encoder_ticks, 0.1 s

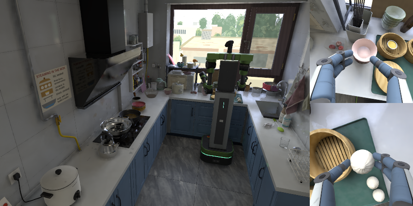R joints 13 18 88 39 -91 93, 633 -282 337, 23 -7 -97, -27 -96 0, 51, tips 0 -33 145, 12 34 147, -12 37 146. L joints 23 -10 135 52 -94 73, 497 268 465, 69 5 -72, 7 -100 0, 40, tips 0 29 146, 12 -28 147, -12 -28 147. Torso joints 716. Base. Camera -2898 259 1437, 90 23 -38, 25 -97 0
2199,2258,3051,2494,1017,3111,51,0,-33,145,12,34,147,-12,37,146,2309,1940,3578,2636,974,2882,40,0,29,146,12,-28,147,-12,-28,147,716,0,0,2048

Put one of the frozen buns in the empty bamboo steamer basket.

2153,2250,3064,2431,1125,3257,37,0,-23,143,12,24,145,-12,32,145,2309,1940,3578,2636,974,2882,40,0,29,145,12,-27,146,-12,-28,146,716,0,0,2048
